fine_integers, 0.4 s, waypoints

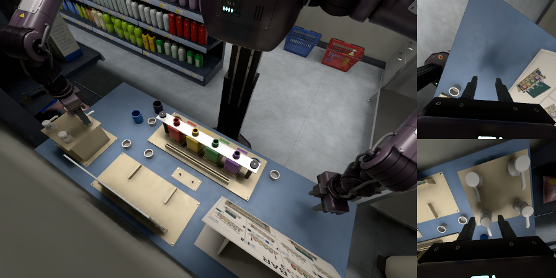R 469 -460 151, 0 0 -100, -33 -94 0, 51. L 404 417 98, 0 0 -100, 97 26 0, 41. Base. Camera 703 129 719, -51 -18 -84, -39 92 4
46906,-45960,15089,-30941,5268,13,5105,40430,41706,9779,19091,24933,-81,4111,0,0,0

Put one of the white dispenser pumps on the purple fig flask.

46870,-45958,11950,-30917,5410,-13,1106,40402,41759,9763,19089,24928,-97,4111,-12,12,0
